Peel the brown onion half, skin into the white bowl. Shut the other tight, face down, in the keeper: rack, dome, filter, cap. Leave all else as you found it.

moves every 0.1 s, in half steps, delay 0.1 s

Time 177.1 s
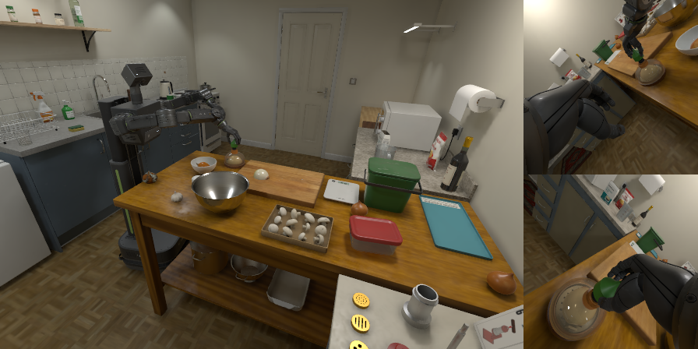C528 R460640622509600499598491484039t512519604i518572607m503568606r489568602l477569592e380591571 L428622690517598488419521555036t513485605i518437605m504437605r489436602l477434592e358603766

R496526497
R498524497
R496520497e503506505
R497514499
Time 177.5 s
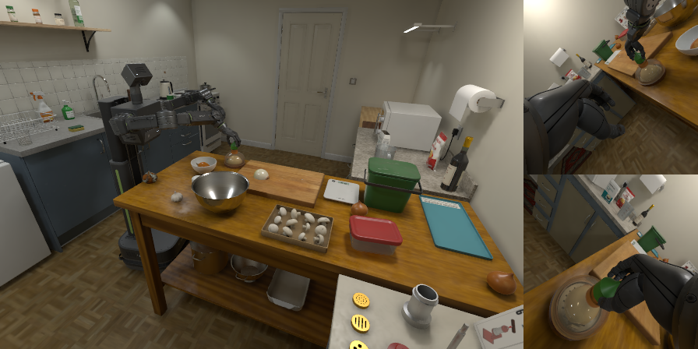C528 R460643622509600499598491484039t512519604i518572607m503568606r489568602l477569592e380593571 L428622690517598488419521555036t513485605i518437605m504437605r489436602l477434592e358603766

R497508499
hold
hold
hold
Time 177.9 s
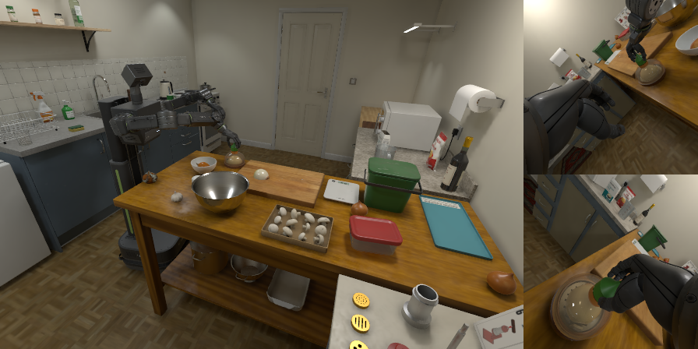C528 R460646622509600499598491484039t512519604i518572607m503568606r489568602l477569592e380593572 L428622690517598488419521555036t513485605i518437605m504437605r489436602l477434592e358603766

R496500497t500517496i500498500m501485496
R496502497t501527491i500491500m501482495
R496504497t501528490
R497504499t501529490i500492500m501480494r500499500
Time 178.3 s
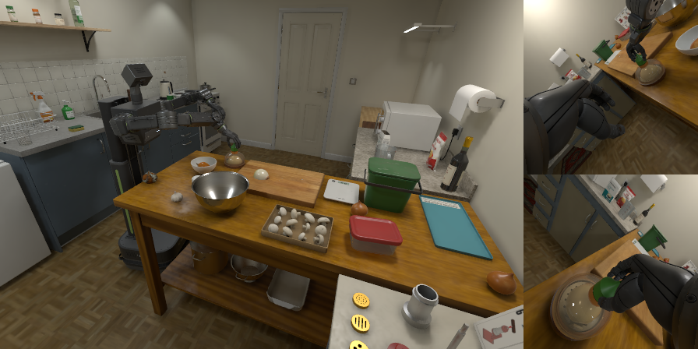C528 R460646622509600499598491484036t512520604i518569607m503569606r489568602l477569592e380594571 L428622690517598488419521555036t513485605i518437605m504437605r489436602l477434592e358603766

R497506499m501479494
R497508499
R497514499t501528489i499493499
R499520498
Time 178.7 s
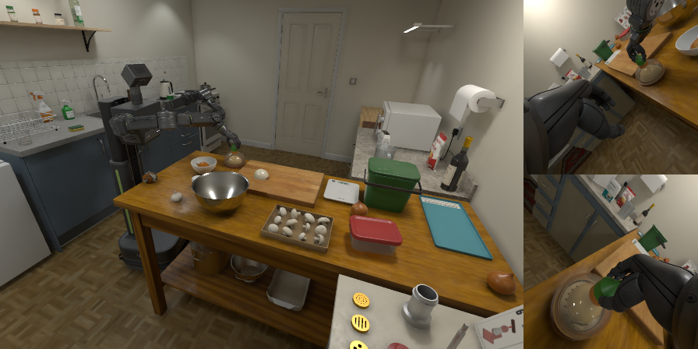C528 R460646622510600499598490484035t513521604i518569607m503569606r490567602l477569592e380594572 L428622690517598488419521555036t513485605i518437605m504437605r489436602l477434592e358603766

R499522498
R498524497501500502500
hold
R501522497t504529488m501482497
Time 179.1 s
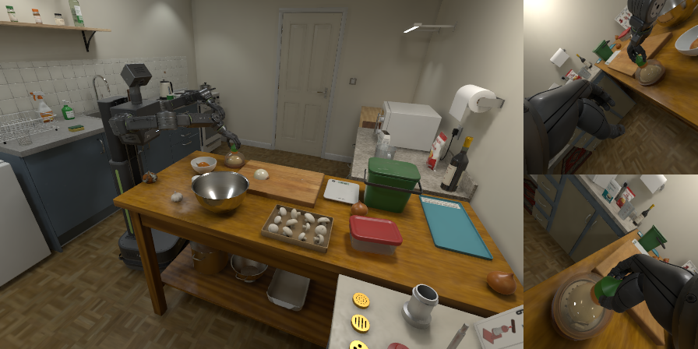C528 R460647622510599499598490484035t512522604i517570606m503570605r490567602l477569592e380595572 L428622690517598488419521555036t513485605i518437605m504437605r489436602l477434592e358603766

hold
R501518497
R501514497
R503506496
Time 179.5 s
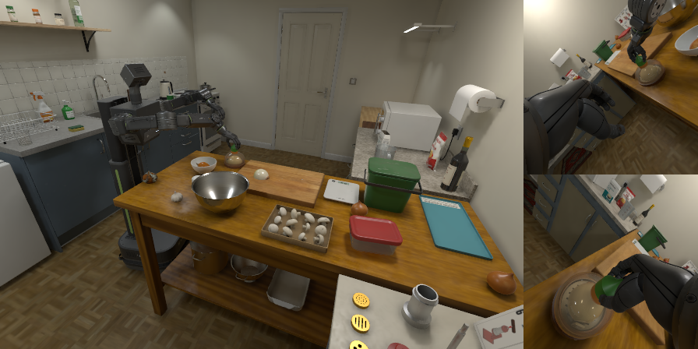C528 R460647622510599499598490484035t513523603i517570606m503571606r490567602l477569592e380595572 L428622690517598488419521555036t513485605i518437605m504437605r489436602l477434592e359603766

R503498496
R501492497
R501488497
R501486497
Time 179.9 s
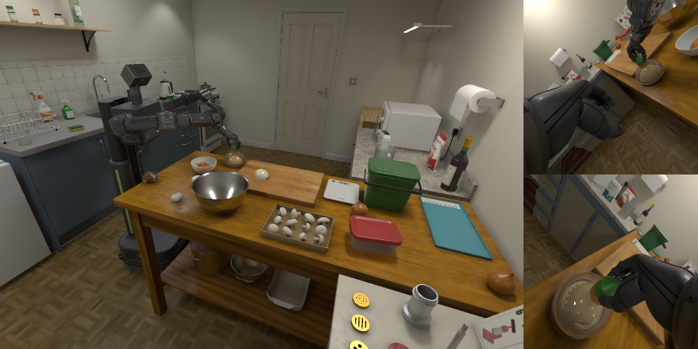C528 R460647622509600499598491484035t514522604i517570606m503570606r490567602l477569592e380595572 L428622690517598488419521555036t513485605i518437605m504437605r489436602l477434592e359603766

R498486497
hold
hold
hold
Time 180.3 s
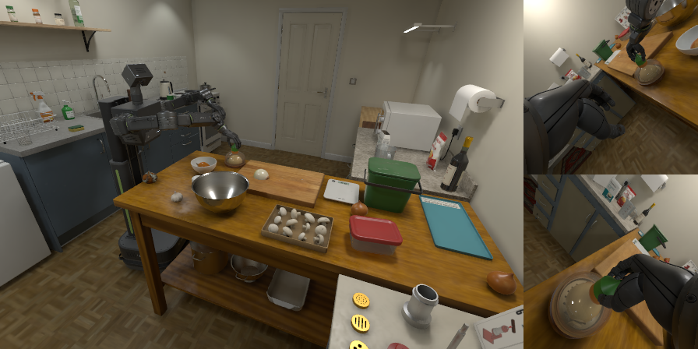C528 R461646622509600499598491484035t515523604i517571607m503571606r490567602l477569592e380594571 L429622690517598488419521555036t513485605i518437605m504437605r489436602l477434592e358603766

Rt500528488
hold
hold
R496496497
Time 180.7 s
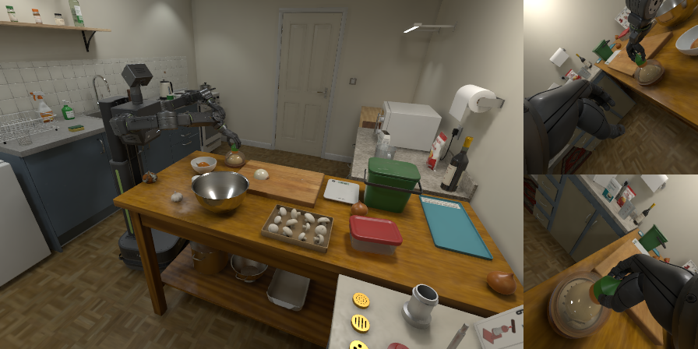C528 R460646622509600499598491484035t514523604i517571607m503571607r490567602l477569592e380594571 L429622690517598488419521555036t513485605i518437605m504437605r489436602l477434592e358603766

R496500497
R497504499
R497508499
R496510497
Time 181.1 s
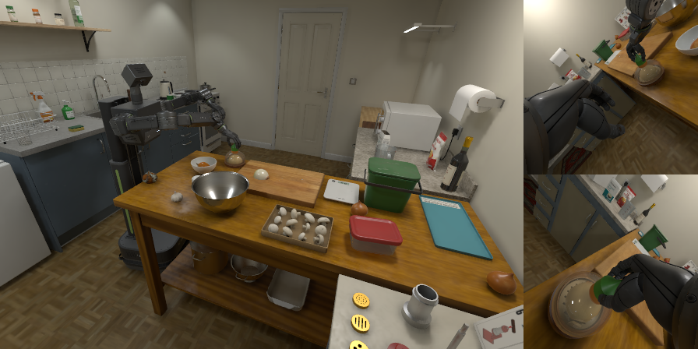C528 R460646622509600500598491484035t514523604i517571607m503571607r490567602l477569592e380594571 L428622690517598488419521555036t513485605i518437605m504437605r489436602l477434592e358603766

R497510495
hold
hold
Rt499528488i500491500
hold
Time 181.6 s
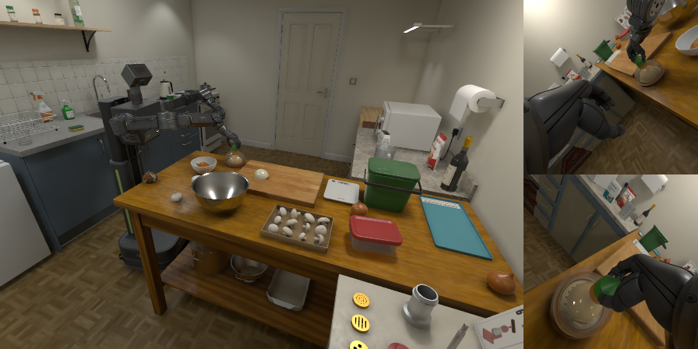C528 R460647623510600500598490484035t515523604i518571607m503571606r490567602l477569592e380595571 L428622690517598488419521555036t513485605i518437605m504437605r489436602l477434592e358603766

hold
Rt499515496i499495500m500490499
Rt501500500i499500500m500499500
Rt500499500i500501500m500501500r500501500l500501500
Rt499499500i500502500m500502500r500502500l500502500
Rt498499500i500503500m500503500r500503500l500503500
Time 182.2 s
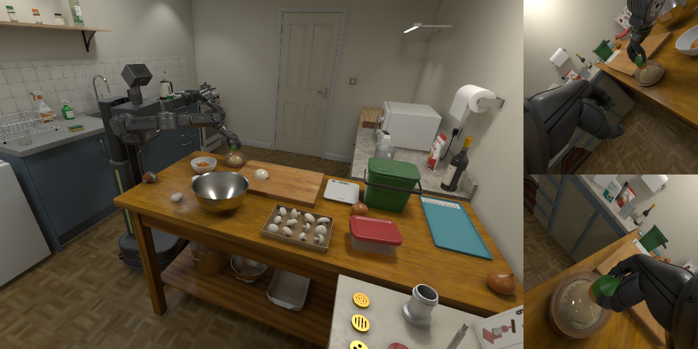C528 R460647622509600500598491484039t517520604i518572607m503571606r489567602l477569592e380595571 L428622690517598488419521555036t513485605i518437605m504437605r489436602l477434592e359603766

Rt498499500i500503500m500504500r500504500l500504500
Rt497488500i500508500m500508499r500508500l501505500
Rt496476499i500511499m500511499r500512500l501508498
Ri499511498m500507499r500509500l501505498
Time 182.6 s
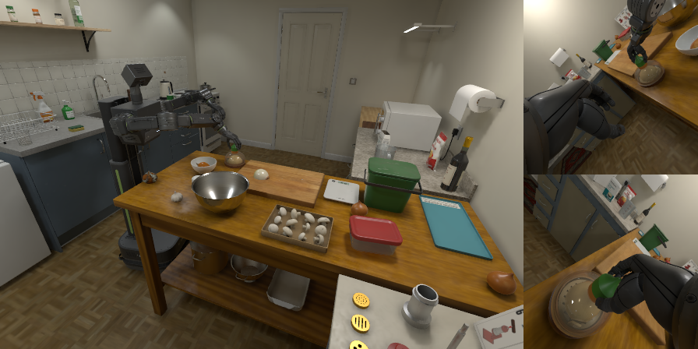C528 R460647622509600500598491484052t515513605i518579607m503577606r489574602l477575592e380595571 L428622690517598488419521555036t513485605i518437605m504437605r489436602l477434592e358603766

Rt498488500i499508498m500502500l500505498
Rt499498500m500498500
Rt500502501i500501500
Ri500499500
